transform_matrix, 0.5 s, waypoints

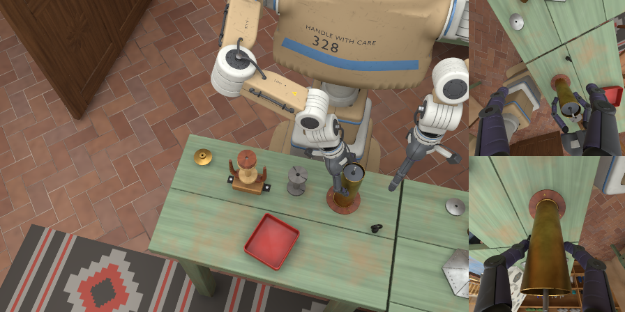R 362 77 127, 7 43 -90, -99 17 1, 54, tips 0 -36 148, 0 34 148. L 345 199 251, 0 0 -100, 92 -40 0, 126, tips 0 75 146, 0 -74 147. Base. Camera 936 -16 1292, -43 -18 -88, -27 96 -6
right matrix: -0.155 -0.986 0.066 0.362 -0.888 0.168 0.429 0.077 -0.433 0.008 -0.901 0.127; gripper: 0.054; thumb: 0.000 -0.036 0.148; index: 0.000 0.034 0.148
left matrix: 0.400 0.917 0.000 0.345 0.917 -0.400 -0.001 0.199 -0.001 0.000 -1.000 0.251; gripper: 0.126; thumb: 0.000 0.075 0.146; index: 0.000 -0.074 0.147
base: 0.000 0.000 0.000

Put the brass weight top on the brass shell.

right matrix: -0.156 -0.986 0.065 0.363 -0.889 0.169 0.426 0.077 -0.431 0.009 -0.902 0.126; gripper: 0.126; thumb: 0.000 -0.073 0.146; index: 0.000 0.074 0.147
left matrix: 0.400 0.917 -0.001 0.346 0.917 -0.400 0.000 0.200 0.000 -0.001 -1.000 0.251
